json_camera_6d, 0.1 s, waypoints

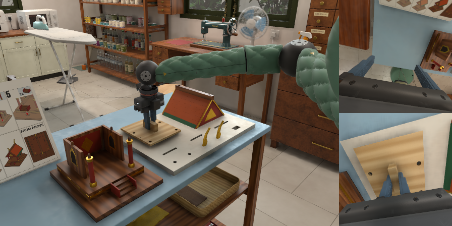R -74 46 1112, 2 91 41, 72 -29 63, 18. L -446 50 563, 1 91 40, 74 -28 61, 110. Camera 548, -1 -91 -41
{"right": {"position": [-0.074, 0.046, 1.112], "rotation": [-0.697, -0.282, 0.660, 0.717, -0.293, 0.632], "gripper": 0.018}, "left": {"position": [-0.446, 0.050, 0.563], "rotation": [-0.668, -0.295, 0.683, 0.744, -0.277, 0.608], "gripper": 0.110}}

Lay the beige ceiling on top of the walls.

{"right": {"position": [-0.095, -0.005, 1.051], "rotation": [-0.697, -0.275, 0.662, 0.717, -0.287, 0.635], "gripper": 0.000}, "left": {"position": [-0.446, 0.050, 0.563], "rotation": [-0.668, -0.297, 0.682, 0.744, -0.277, 0.608], "gripper": 0.110}}
